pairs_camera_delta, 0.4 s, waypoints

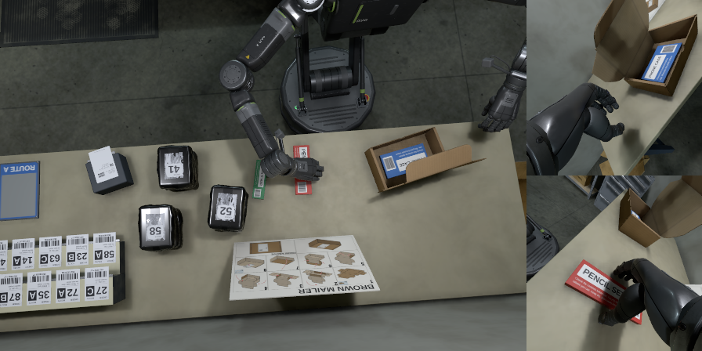R 143 -25 1342, 1 15 99, 100 -4 0, 86, tips 15 -4 124, 21 98 125, 4 97 125, -12 98 121, -27 96 106. L 725 -185 1225, 6 26 96, 29 -93 23, 30, tips 15 -25 124, 21 -69 125, 4 -70 125, -13 -70 122, -27 -71 109. Base. Camera 1339, 0 -15 -99

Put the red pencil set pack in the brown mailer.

R: position x=+1 y=+0 z=+1 rotation rx=-0.1 ry=+0.0 rz=+0.0 grip=-8 thumb thumb_x=+0 thumb_y=+6 thumb_z=+0 index index_x=+0 index_y=-4 index_z=+0 middle middle_x=+0 middle_y=-4 middle_z=+0 ring ring_x=+0 ring_y=-5 ring_z=+0 little little_x=+0 little_y=-4 little_z=+1 | L: position x=+1 y=+1 z=+0 rotation rx=-0.4 ry=+0.0 rz=+0.0 thumb thumb_x=+0 thumb_y=+0 thumb_z=+0 index index_x=+0 index_y=+0 index_z=+0 middle middle_x=+0 middle_y=+0 middle_z=+0 little little_x=+0 little_y=+0 little_z=+0 | base forward=+0 left=+0 turn_left=+0.0
